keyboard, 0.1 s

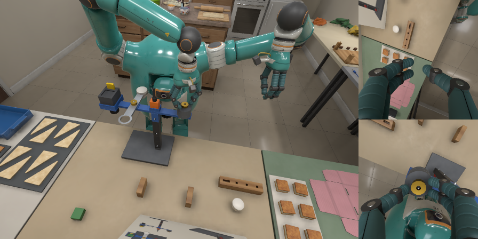R 40 450 510, 2 100 -1, -96 1 -27, 32, tips 0 -24 145, 12 25 147, -12 25 146. L 325 383 499, 2 98 -20, -7 20 98, 15, tips 0 16 145, 12 -16 147, -12 -16 147. Base. Camera 805, 3 73 68, 100 -4 0

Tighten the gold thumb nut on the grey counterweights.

R> q9 thumb 0 -1 1
